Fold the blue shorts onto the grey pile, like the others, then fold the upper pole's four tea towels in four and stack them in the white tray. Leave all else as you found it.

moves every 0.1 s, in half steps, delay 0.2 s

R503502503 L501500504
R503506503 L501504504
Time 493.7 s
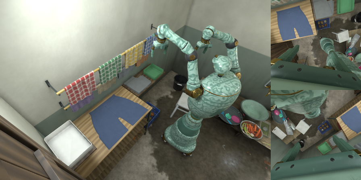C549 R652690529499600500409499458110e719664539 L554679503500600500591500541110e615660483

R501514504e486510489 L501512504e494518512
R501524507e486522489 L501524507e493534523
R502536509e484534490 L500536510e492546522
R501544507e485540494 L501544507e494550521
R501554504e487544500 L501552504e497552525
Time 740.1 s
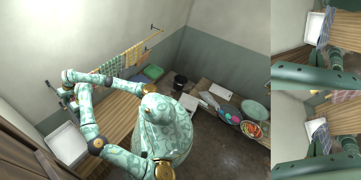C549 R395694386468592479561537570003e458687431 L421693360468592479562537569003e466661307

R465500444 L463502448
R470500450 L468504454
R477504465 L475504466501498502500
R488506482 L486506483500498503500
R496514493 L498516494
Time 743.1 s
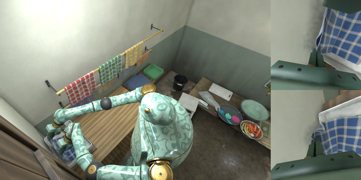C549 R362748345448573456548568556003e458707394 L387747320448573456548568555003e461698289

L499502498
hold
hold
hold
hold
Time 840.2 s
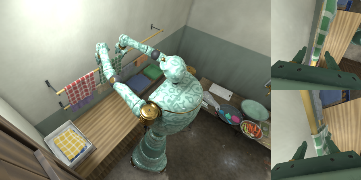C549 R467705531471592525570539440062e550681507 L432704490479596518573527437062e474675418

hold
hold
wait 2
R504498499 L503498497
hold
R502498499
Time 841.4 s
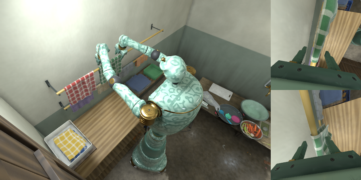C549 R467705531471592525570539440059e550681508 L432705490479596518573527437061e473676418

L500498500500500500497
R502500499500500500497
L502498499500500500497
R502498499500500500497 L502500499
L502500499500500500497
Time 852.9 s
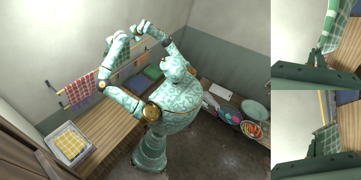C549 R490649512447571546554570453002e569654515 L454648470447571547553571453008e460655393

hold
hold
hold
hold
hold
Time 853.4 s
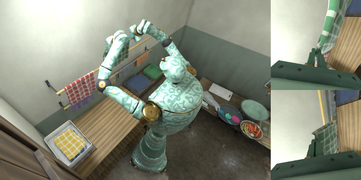C549 R490649512447571546554570453002e569654515 L454648469447571547553571453008e460655393

hold
hold
B500500503
B499502513
B498505526
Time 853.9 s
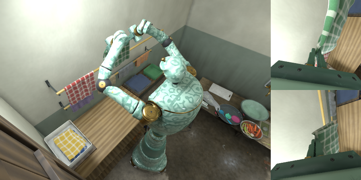C549 R490649512447571546554570453002e568654515 L454648469447571546553571453008e460655393

B497508539
R497498490503500500500 B496510551
B495511562
B495512569
R503498500 B495514573
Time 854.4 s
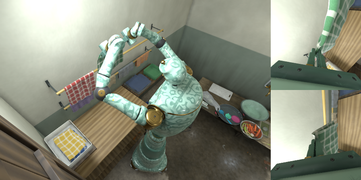C549 R472649493440571537560571463002e549654509 L443648445440571537560571463008e462655371

B494514575
B494513573
B495513569
B495512562
B496510553
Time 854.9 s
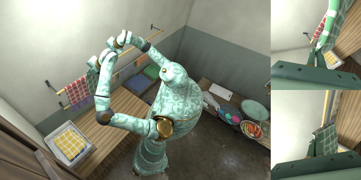C549 R450649456432571520568571481002e519654492 L434648402432571520568571480008e472655335

B497508542
B498506529
B499503514
hold
hold
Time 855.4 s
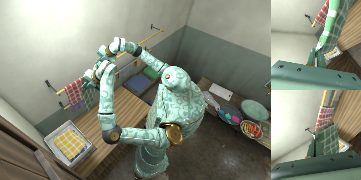C549 R442649435430571511570571490002e507654481 L435648379430571511570571490008e481655319

hold
hold
hold
hold
hold
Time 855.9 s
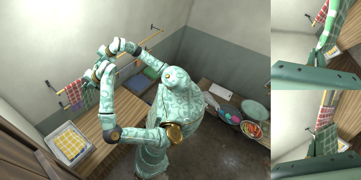C549 R442649436430571510570571490002e507654481 L435648380430571510570571489008e481655319

hold
hold
R502504499 L502504499e503498495
R502514499e511500507 L502514499e508496488
R502524499e516502510 L502524499e510504487
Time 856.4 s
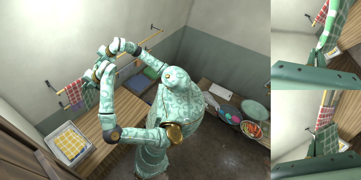C549 R442649436430571511570571490002e507654481 L435649380430571510570571489008e481655319

R501532502e513514510 L502530499e508514488
R501542502e509526508 L501540502e508522488
R501550502e509532508 L500550500e507528487
R500552500e508536506 L500552500e506534488
R502546499e505536503 L502546499e504536492
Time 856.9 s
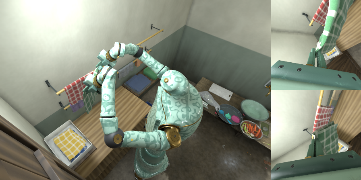C549 R442660436430570511570571490002e510659484 L435659380430571510570571489008e484659315

R502542499e504534502 L502542499e503536495
R503542500e504534502 L502540499e502534496
R501542502e503536503 L500542500e502534496
R500540500e501536502 L500542500e502534496
R500540500e501534502 L502540499e502534496
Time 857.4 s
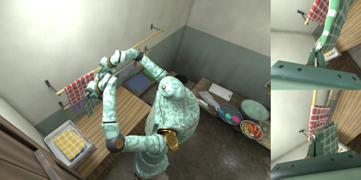C549 R442672436430570510570571490002e511669485 L435671380430571510570571489008e485669313

R502540499e501534502 L502538499e500534497
R502538499e501534502 L502538499e502534499
R501538502e501534502 L501540502e502534499
R501542502e501536502 L501542502e500536497
R500544500e501536502 L500542500e500536497
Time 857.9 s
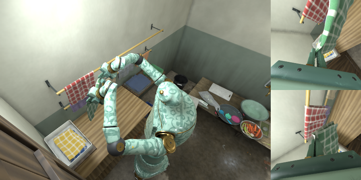C549 R442683436430570511570571490002e512678485 L434682380430571510570571489008e485678312

R502542499e500536500 L502542499e500536497
R502542499e500538503 L502542499e500536497
R502542499e500536503 L502542499e500536497
R501542502e500536503 L502540499e500536497
R501542502e500536503 L500542500e500536497
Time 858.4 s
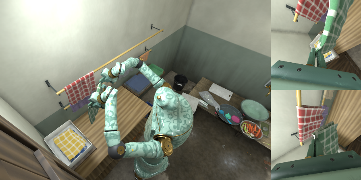C549 R442696436430570510570571490002e512689486 L434695380430571511570571489008e485688311

R503542500e500536503 L501542502e500534497
R503538500e501532502 L503538500e500532497
R503530500e502528499 L504530499e502528499
R503520500e503518497 L504520499e504518499
Le504504499
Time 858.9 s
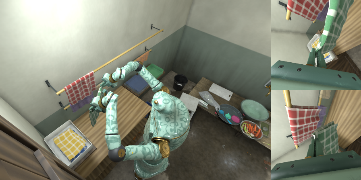C549 R442706436430570510570571490002e512698487 L435705380430571511570571489008e485697311

hold
hold
R502502499
hold
hold
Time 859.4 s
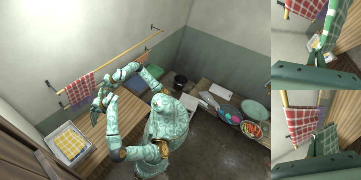C549 R443707436430570510570571490002e513698487 L435706380430571511570571489008e486698310

R497518500500496497500 L507518499500494497500
R493538501502490496500 L516538500500488497500
R486558501502482493500 L521558501501482494500
R480570501501478492500 L526570500501478492500
R479576499501478492500 L527574499501478492500
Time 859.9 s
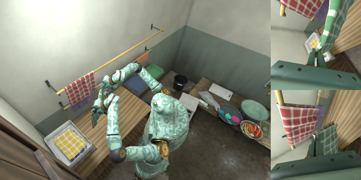C549 R441714436431573506572569496002e511704489 L437713380431572506572569495008e486697310

R479576496501478492500 L527574499501478492500
R479574494501476492500 L526574497501476489500
R480572491501476492500 L523574494501476489500
R480572491501478492500 L521572494501478492500
R481572487501478492500 L521572494501478492500
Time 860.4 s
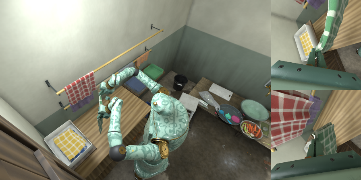C549 R434735435438578493577562513002e506719493 L444734380438578493577563513007e485697313

R485572484501478492500 L521572494502476490500
R485572484501478492500 L516570492502476490500
R485570481502480493500 L514570491501480492500e484522513
R485568479502482493500 L512570490502482493500
R485568479503484495500 L511568488503484495500
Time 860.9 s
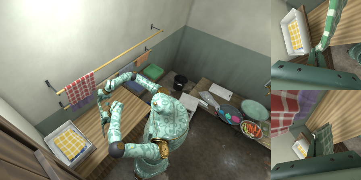C549 R429754431447583482578556529002e502733492 L448753378447583482577556530007e483700317

R485568476503484495500 L510566490505484493500
R484566474505484496500 L510566490505486493500
R483566473505484496500 L508568488503486495500
R480566472503484495500 L507566487503484495500
R480566472503484495500 L507566487505484493500
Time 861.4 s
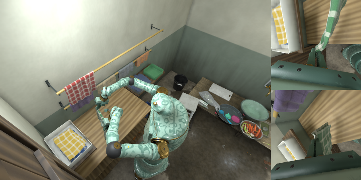C549 R424775423456587478575550544002e498743486 L450774375455586477574550544007e479707318

R479566471505484496500 L506566488505484493500
R478564466505486496500 L504564486505486496500e485546497
R475562466505486496500 L503564485505486496500
R475562466505486496500 L502564483503486495500
R474562465505484496500 L499562483503484495500
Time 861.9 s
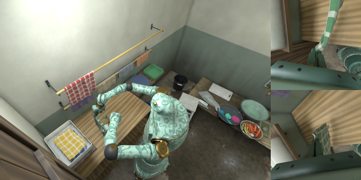C549 R418791416463590476570544556002e494752474 L451790372462589475570545556007e475718317

R472560463505484496500 L496562483505484496500
R472560463505486496500 L495560481506484495500
R471556462503486497500 L496558480505486493500
R476546468503488497500 L496548483505490496500
R485530479503492500500 L497532490503492497500
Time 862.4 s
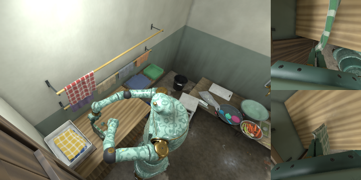C549 R411808406471592474563539567002e491757454 L450807367471592474563539567007e473729315

R494512489 L499514496
R499502498500500500500
hold
hold
hold
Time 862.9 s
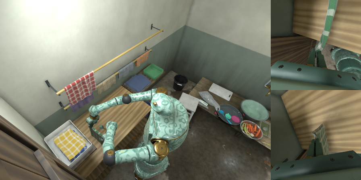C549 R409813403473593474561537570002e490757444 L449812365473593474561537570007e473732314

hold
hold
hold
hold
hold
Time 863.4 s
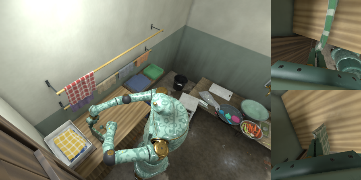C549 R409813403473593474561537570002e490757444 L449812365473593474561537570007e473732314

L503500500
hold
hold
hold
hold
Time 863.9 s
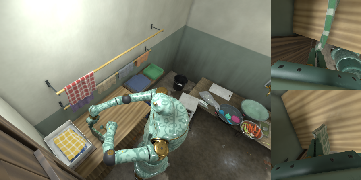C549 R409813403473593474561537570002e490757444 L449812365473593474561537570007e473732314

hold
hold
hold
hold
hold
